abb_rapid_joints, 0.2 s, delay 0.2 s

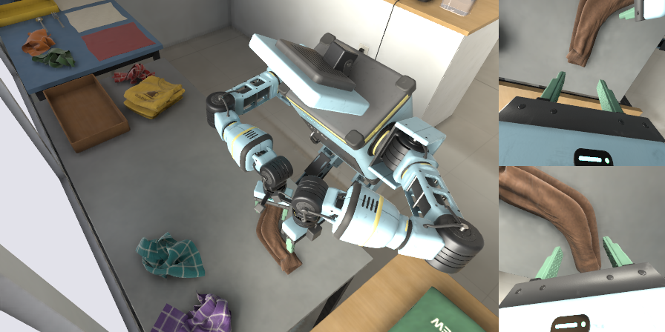R joints 126 1 -91 93 92 -90 57, 436 80 44, 2 -1 -100, 57 -82 2, 76. L joints 143 51 -94 111 105 -96 -29, 474 243 144, 0 0 -100, -100 -2 0, 60. Torso joints 307. Base. Camera 838 501 954, -39 -52 -76, -80 60 0
T_ROB_R: MoveAbsJ [126.0,0.8,-90.5,92.8,91.6,-90.0,57.0], vmax, fine, tool0;
T_ROB_R: g_MoveTo 75.9;
T_ROB_L: MoveAbsJ [142.5,51.3,-94.0,111.4,105.1,-96.1,-28.5], vmax, fine, tool0;
T_ROB_L: g_MoveTo 60.3;
Set_torso [306.9];
Set_base [0.0,0.0,0.0];

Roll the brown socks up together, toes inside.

T_ROB_R: MoveAbsJ [123.5,0.7,-92.3,92.6,89.1,-88.2,57.0], vmax, fine, tool0;
Set_base [-0.1,-0.2,0.0];
